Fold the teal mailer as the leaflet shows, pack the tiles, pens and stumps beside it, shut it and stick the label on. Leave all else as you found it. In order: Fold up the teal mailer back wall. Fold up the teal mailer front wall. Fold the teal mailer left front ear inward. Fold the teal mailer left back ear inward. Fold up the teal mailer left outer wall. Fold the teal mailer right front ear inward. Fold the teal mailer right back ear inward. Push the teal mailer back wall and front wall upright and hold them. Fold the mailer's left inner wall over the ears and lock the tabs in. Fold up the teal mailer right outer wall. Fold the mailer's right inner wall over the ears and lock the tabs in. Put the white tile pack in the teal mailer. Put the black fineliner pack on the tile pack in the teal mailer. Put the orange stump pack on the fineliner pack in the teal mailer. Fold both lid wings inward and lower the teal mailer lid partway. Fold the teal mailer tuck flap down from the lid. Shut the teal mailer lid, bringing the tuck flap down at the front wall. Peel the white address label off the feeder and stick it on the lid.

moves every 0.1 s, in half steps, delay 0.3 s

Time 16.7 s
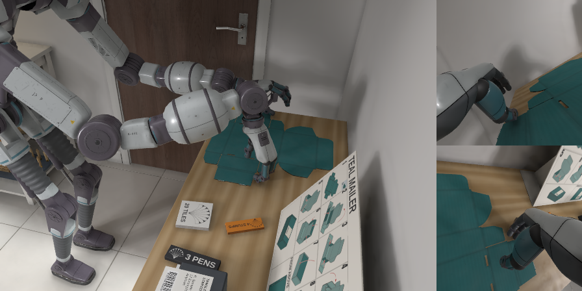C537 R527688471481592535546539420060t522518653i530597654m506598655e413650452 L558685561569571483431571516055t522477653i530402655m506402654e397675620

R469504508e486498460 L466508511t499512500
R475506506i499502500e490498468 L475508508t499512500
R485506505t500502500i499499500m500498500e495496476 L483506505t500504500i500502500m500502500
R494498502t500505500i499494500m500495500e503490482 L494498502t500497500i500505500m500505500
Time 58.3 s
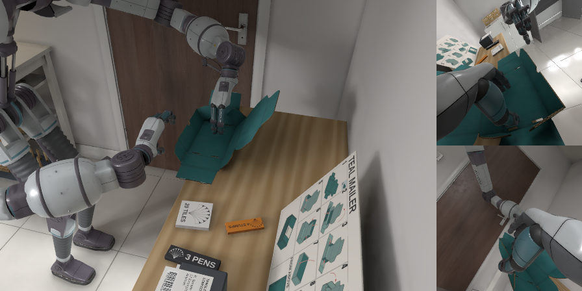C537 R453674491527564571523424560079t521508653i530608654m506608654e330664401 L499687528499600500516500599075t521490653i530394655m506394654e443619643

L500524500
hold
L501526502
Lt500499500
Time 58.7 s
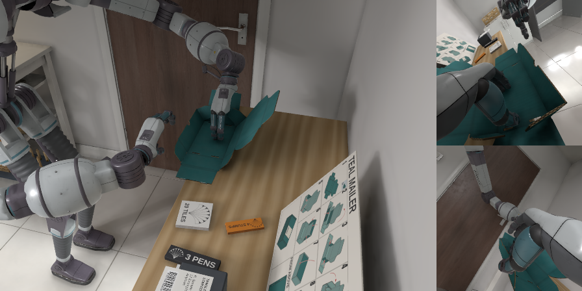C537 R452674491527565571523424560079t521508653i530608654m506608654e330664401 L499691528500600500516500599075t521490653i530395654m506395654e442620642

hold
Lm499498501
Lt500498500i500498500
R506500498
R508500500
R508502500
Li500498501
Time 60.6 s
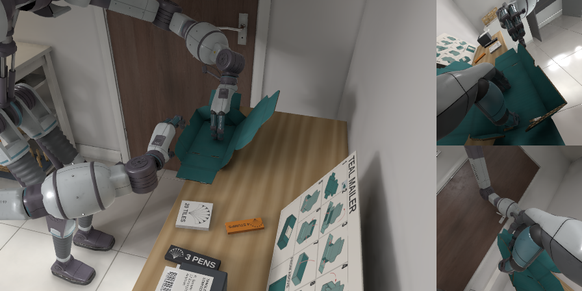C537 R464680492527564572522423560079t521508653i530608654m506608654e340668407 L499691528500600500516500599074t522490654i530396655m506395654e443621642

R562482519506502498500e555502523 Lt500497500i500501500
R554486534510500497500 Lt500498500m500499500
R539492546513500496500 Li500500501
R525502555515502493500t498501500 Lt500499500i500499500
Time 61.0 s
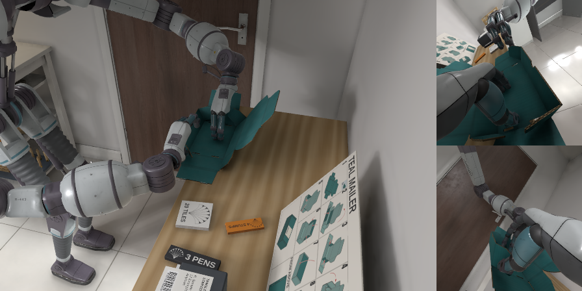C537 R476677493528562573522422558080t523507653i530608654m506608654e352668411 L499691528500600500516500599072t521489654i530396655m506396654e443621642

R509510556513502494500
R496512549511500495500t499502500
R491514538510500497500
R491514526e489512518
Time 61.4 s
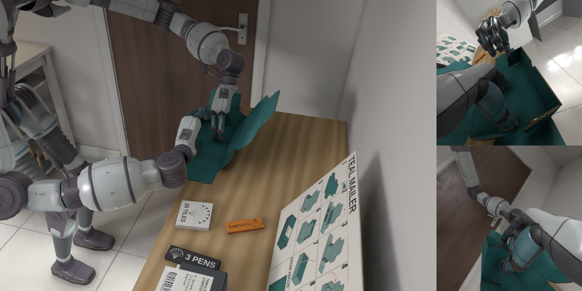C537 R482675502530555578520416551081t521507653i530608654m506608654e357672419 L499691528499600500516500599073t521489653i530396655m506395654e443621642

R495512516e492506507 Lt499500500
R498508507e494504502
R499504504502500499500t501500500e497502503
R502502501e498500501
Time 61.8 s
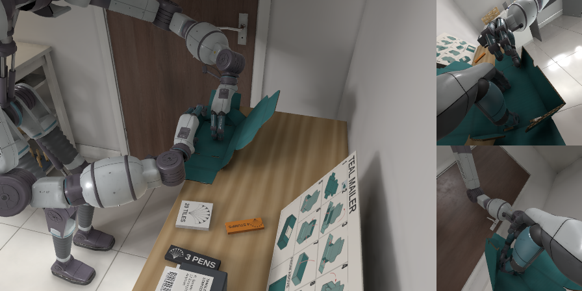C537 R480677510531550581518413547079t520508653i530608654m506608654e355676426 L499691528500600500516500599073t522489653i530395654m506395654e443621642

hold
Rt502500500
hold
hold
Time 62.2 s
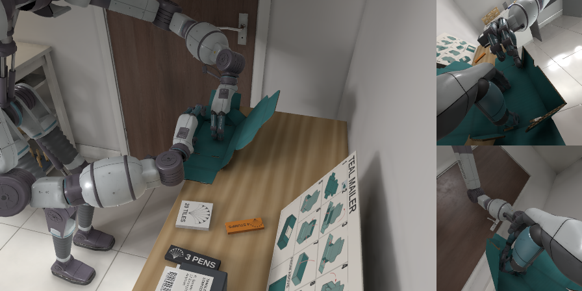C537 R479678511531549581518413546079t520508653i530608654m506608654e354676427 L499691528500600500516500599073t521489653i530396654m506395654e443621642

Rt501499500
hold
R504502493
R506500479497500503500
R509496460495500504500
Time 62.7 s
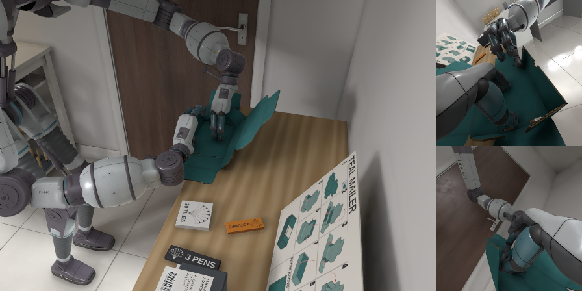C537 R479678511531549581518413546079t521508653i530608654m506608654e354676427 L499691528500600500516500599073t521489653i530396654m506395654e443621642

R514492435492500502500
R516492416490500503500
R521492406489500505500e512464444
R532496406489500505500e522462449
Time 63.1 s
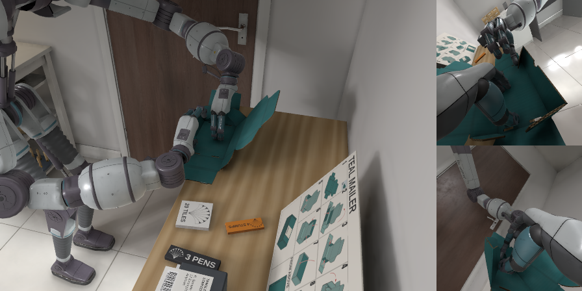C537 R480677505530552580519414548079t522508653i530608654m506608654e355675424 L499691528500600500516500599073t521489653i530396654m506395654e443621642

R544502413491500505500t499500500e536464462
R559510421491500505500e552468478
R572516430490500503500e566468490
R579518438492500502500e575468500
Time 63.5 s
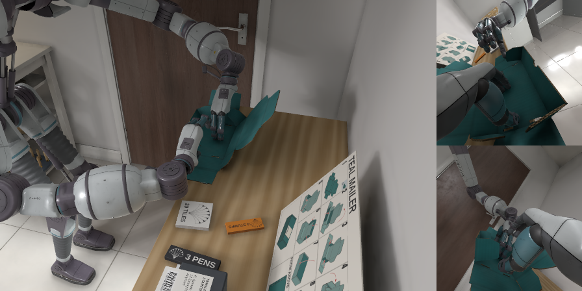C537 R486675483529559576521419555080t522508653i530608654m506608654e359667412 L499691528500600500516500599073t521489653i530396654m506395654e443621642

R583520449494500502500
R581520465494500502500
R574516488
R560512511
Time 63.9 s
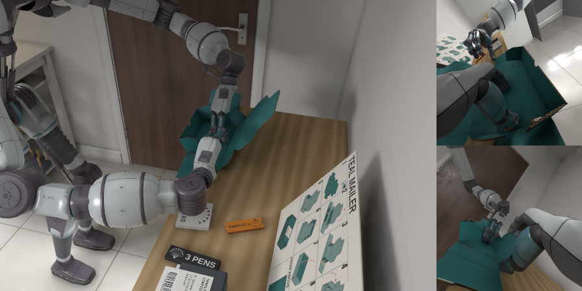C537 R499678471528562573522422558080t521508653i530608654m506608654e370662411 L499691528500600500516500599073t521489653i530396654m506395654e443621642

R540510536
R519506549
R498502549e491512505
R479498542
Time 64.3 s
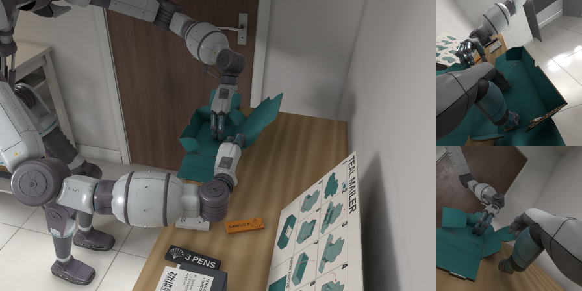C537 R513681471527563572522423559080t521508653i530608654m506608654e387657419 L499691528500600500516500599073t521489653i530396654m506395654e443621642

R462494533
R453488529
R452480534502500499500t501500500
R459478544506500498500
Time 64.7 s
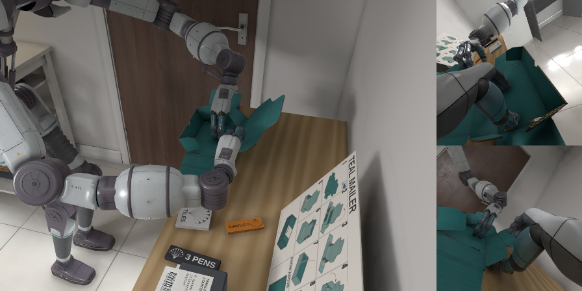C537 R509680480527564572523423560080t521508653i530608654m506608654e382660419 L499691528500600500516500599073t521489653i530396654m506395654e443621642

R473480554512500498500e472522511
R489488560516500497500e488522529
R508498560515500495500
R521508556515500495500t502501500
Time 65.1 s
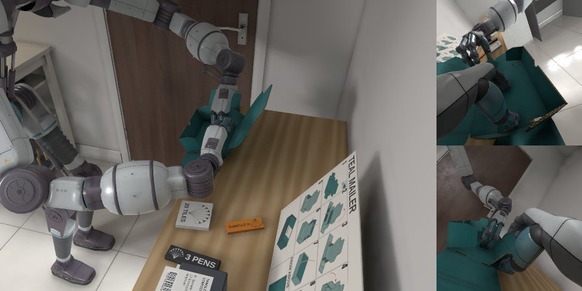C537 R500675488529561574522421557081t520507653i530608654m506608654e374665418 L499691528500600500516500599073t521489653i530396654m506395654e443621642

R531518545513500496500
R533520532510500497500
R529516518506500498500t501501501
R520514511504500499500t500501501
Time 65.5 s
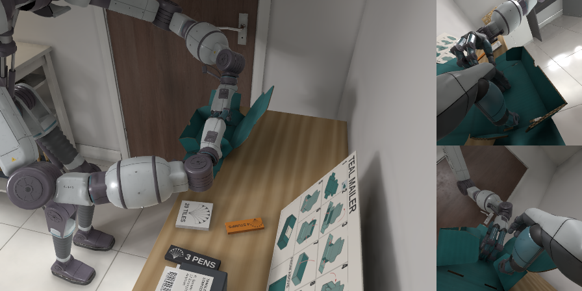C537 R502675499530553579519415550080t522507653i530608654m506608654e375668425 L499691528500600500516500599073t521489653i530396654m506395654e443621642

R514510504
hold
Rt499500500
hold
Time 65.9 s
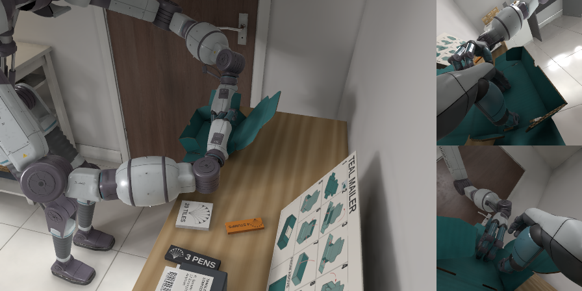C537 R507677503531549581518413546079t523508654i530608654m506608654e380669433 L499691528500600500516500599073t521489653i530396654m506395654e443621642

Rt498500499
hold
Rt498499499
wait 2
Rt499499500
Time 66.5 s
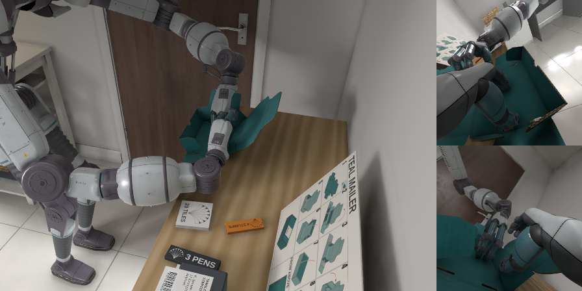C537 R507677503531550581518413546079t522509653i530608654m506608654e380669433 L499691528500600500516500599073t521489653i530396654m506395654e443621642

R502506499
Rt499498500
hold
hold
hold
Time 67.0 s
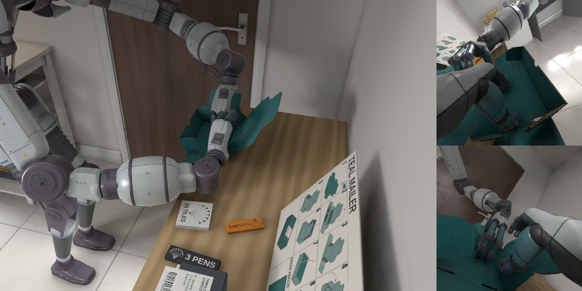C537 R507678503531550581518413546079t521508653i530608654m506608654e380669433 L499691528500600500516500599073t521489653i530396654m506395654e443621642

R495502489498500501500
R482500476496500501500
R465496454494500502500e461498449
R450492440493500504500t500499500e448494432
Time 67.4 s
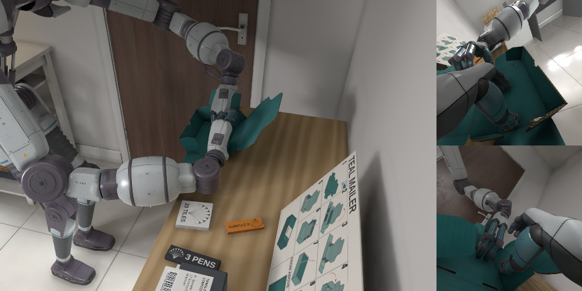C537 R507678503531550581518413546080t521508653i530608654m506608654e379669433 L499691528500600500516500599073t521489653i530396654m506395654e443621642

R443490430490500507500e440488426
R443488432488500508500t500501500e440482428
R454488439488502514500e451474429
R470486449488504521500e466468431
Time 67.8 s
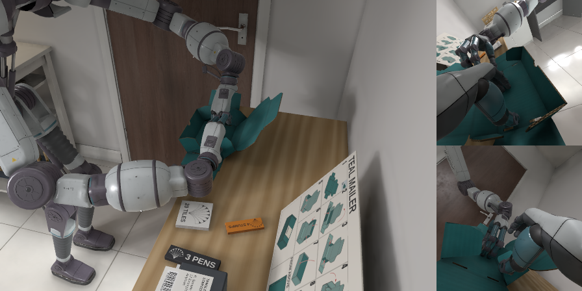C537 R498676493530554578520416551081t521507653i530608654m506608654e369668420 L499691528500600500516500599073t521489653i530396654m506395654e443621642

R486486460487506527500e484458434
R494486468487508531500
R499484471485510534500
R498486471483510534500
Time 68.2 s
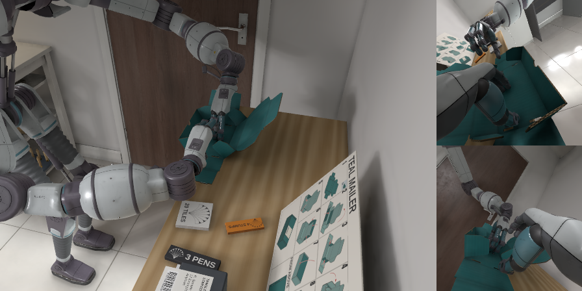C537 R489673480525565572530424558080t521507653i530608654m506608654e361662406 L499691528500600500516500599073t521489653i530396654m506395654e443621642

R500486473485508532500
R501488475486508529500
R501492483491506524500
R502494487495504516500
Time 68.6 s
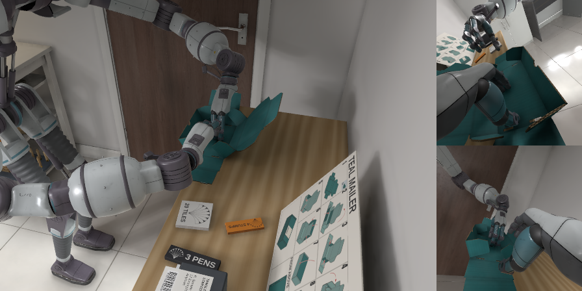C537 R487670474513577563551440562080t521507653i530608654m506608654e363650394 L499691528500600500516500599073t521489653i530396654m506395654e443621642

R503500495496502507500
R503500497
hold
hold
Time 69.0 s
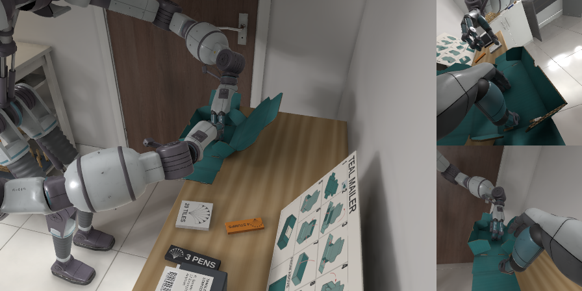C537 R486669470504581558561452563080t521507653i530608654m506608654e364644389 L499691528500600500516500599073t521489653i530396654m506395654e443621642

Ri500501500
Rt500494501i500509499m500504500
Rt500479498i500527492m500517496
Rt499464490i500538485m500530491
Rt502460482i500536482m500539484
